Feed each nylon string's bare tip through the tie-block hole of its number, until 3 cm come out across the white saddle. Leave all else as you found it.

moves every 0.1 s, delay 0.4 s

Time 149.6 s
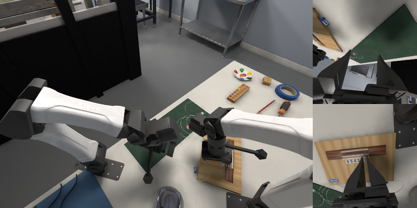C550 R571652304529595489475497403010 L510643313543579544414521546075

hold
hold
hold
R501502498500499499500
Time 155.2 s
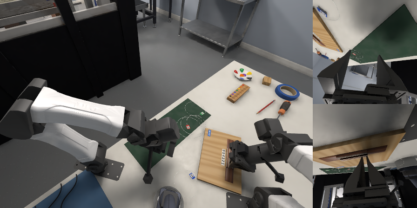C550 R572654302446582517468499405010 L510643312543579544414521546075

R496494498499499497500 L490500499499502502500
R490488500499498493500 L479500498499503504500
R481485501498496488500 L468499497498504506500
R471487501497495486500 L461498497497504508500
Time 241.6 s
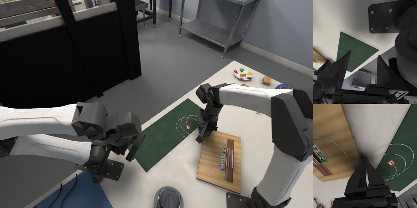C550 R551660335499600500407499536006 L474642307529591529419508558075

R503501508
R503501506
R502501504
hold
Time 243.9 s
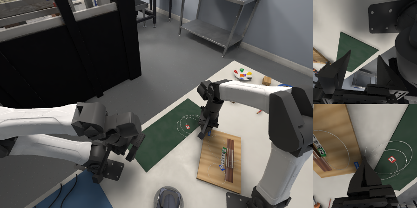C550 R552657336499600498406500533000 L474642307529591529419508558075

R498495483500482500500
R499496488500488500500
hold
hold
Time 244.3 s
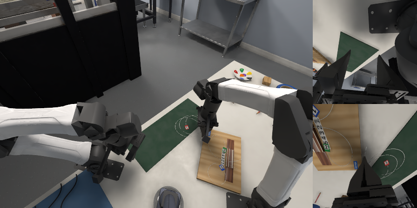C550 R550653332499600498401499511000 L474642307529591529419508558075

hold
hold
hold
R498503498500501499500
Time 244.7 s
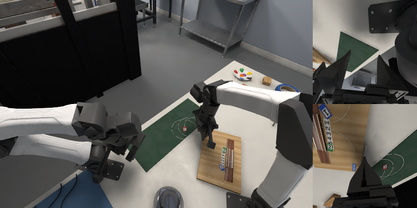C550 R549652328499600498400499495000 L474642307529591529419508558075

R494509497500504499500
R491514496500506499500
R491517494499507499500
R493518494499506499500
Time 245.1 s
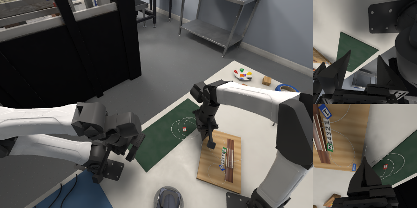C550 R549652328499600498400499495000 L474642307529591529419508558075

R496516495500505499500
R498514497500503499500
R499512498
R500509498
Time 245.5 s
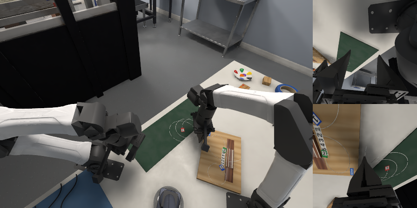C550 R546656327499600499400499503000 L474642307529591529419508558075

hold
hold
R500500500500500500500
hold
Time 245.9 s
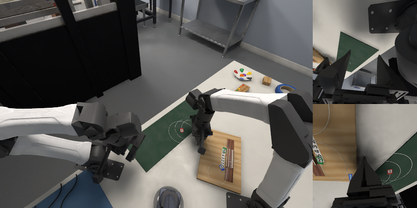C550 R545660327499600499400499506000 L474642307529591529419508558075

hold
hold
R500500500500500500513
hold
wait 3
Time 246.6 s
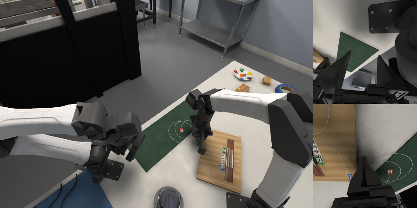C550 R545660327499600499400499507000 L474642307529591529419508558075

hold
R500500500500501500500
R500499501500508500500
R500498502501515500500
R501498503501518500500
R501499503501518500500
R501502501500513500500
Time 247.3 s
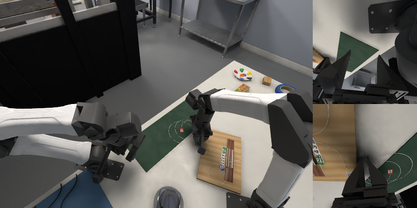C550 R545660327499600499400499508013 L474642307529591529419508558075

R502505500500506499500
R502505500500502499500
hold
R503505500500502499495
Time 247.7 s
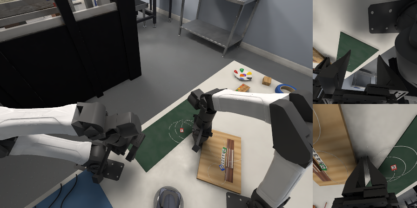C550 R545660327499600499404500529013 L474642307529591529419508558075

hold
R503505499500501499500
hold
hold
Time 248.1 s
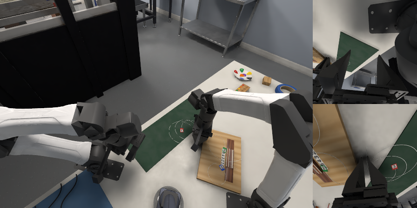C550 R544660327499600499405500531011 L474642307529591529419508558075

hold
R503505499500501499497
hold
hold
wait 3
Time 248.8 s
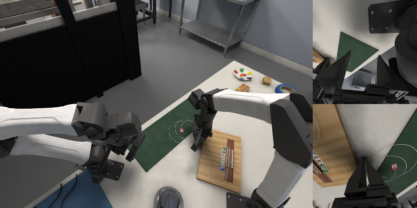C550 R545660327499600499405500532004 L474642307529591529419508558075

hold
hold
hold
hold
R501497499500496499500
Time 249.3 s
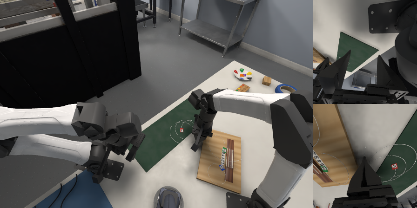C550 R545660327499600499405500532000 L474642307529591529419508558075

R499489499501490500500
R498485499502485500500
R496485500503482501500
R496485499503480501500
R497486498502480501500
R497487497502481501500
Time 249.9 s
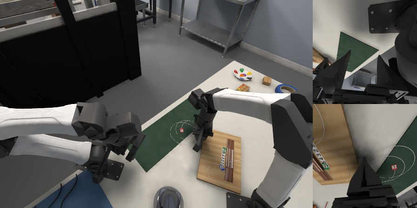C550 R545659326500600498403500524000 L474642307529591529419508558075

R498489495502480500500
R499490493501480500500
R500492491500480500500
R501493492500480501500
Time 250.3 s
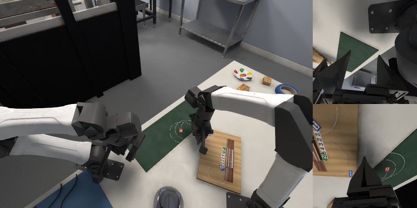C550 R544655325500600499400500499000 L474642307529591529419508558075

R501493492501480501500
R503494490501480501500
R504496489500481500500
R505497490500480500500
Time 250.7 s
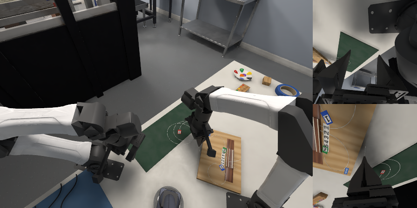C550 R544653322500600499404500472000 L474642307529591529419508558075

R505498491501480501500
R506498491501480501500
R506499492501480501500
R506500493501480500500
